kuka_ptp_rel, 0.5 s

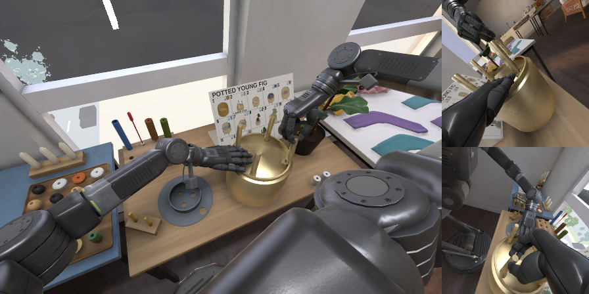R joints 59 110 -68 104 140 -81 -68, 219 -459 299, -27 15 -95, 48 88 0, 9, tips 15 37 123, 24 60 124, 6 61 125, -11 43 56, -22 42 51. L joints 67 -10 -90 68 99 -43 -45, 326 -283 146, -8 -23 -97, 29 93 -24, 29, tips 56 -104 74, 26 -142 99, 4 -153 102, -17 -144 97, -40 -123 85. Torso joints 318. Base. Head -38 48. Camera 64 -53 687, 51 -41 -76, -62 -79 1

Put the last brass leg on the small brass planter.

R: PTP_REL {A1 0.00, A2 -0.12, A3 0.08, A4 0.07, A5 -0.05, A6 0.07, A7 0.19}
R: GRIP(0.0)
L: PTP_REL {A1 -0.54, A2 0.05, A3 0.00, A4 -0.37, A5 -0.06, A6 0.05, A7 -0.63}
L: GRIP(28.1)
